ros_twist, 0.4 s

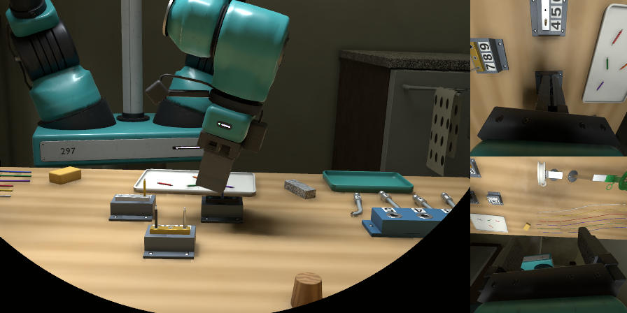R 643 -309 1145, 0 0 -100, 0 -100 0, 94. L 715 46 873, -11 -23 -97, -91 41 0, 2. Camera 1346 -107 1067, -93 27 -24, 27 96 3

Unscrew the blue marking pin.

right_twist: {linear: {x: 0.000, y: 0.000, z: 0.000}, angular: {x: 0.00, y: 0.00, z: 0.00}}
right_gripper: {position: 0.094}
left_twist: {linear: {x: 0.022, y: 0.000, z: 0.000}, angular: {x: 0.00, y: -0.01, z: 1.61}}
left_gripper: {position: 0.000}
